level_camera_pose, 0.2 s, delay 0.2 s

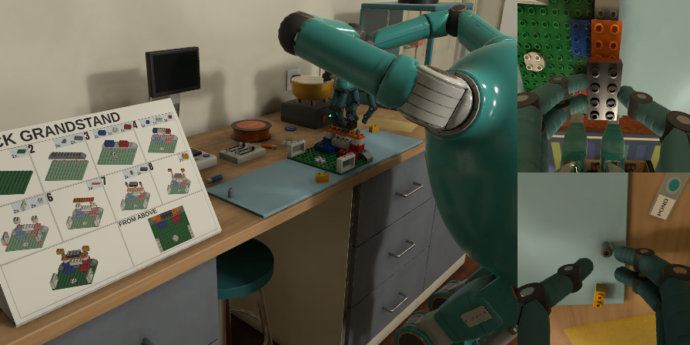R 334 423 1550, 0 100 0, -72 0 69, 20, tips 0 -19 146, 12 18 147, -12 18 147. L 253 376 1365, -1 100 1, 70 0 71, 26, tips 0 22 145, 12 -22 146, -12 -22 146. Base. Camera 494, 0 37 93, 100 0 0
R584606637500600500428500569020t500500500i500500500m500500500 L563594591499600501570500571026t500500500i500500500m500500500 B500500500

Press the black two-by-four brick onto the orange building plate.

R583606637500600500428500569020m500500501 L563596592499600501570500571011t500474488i500520493m500521492
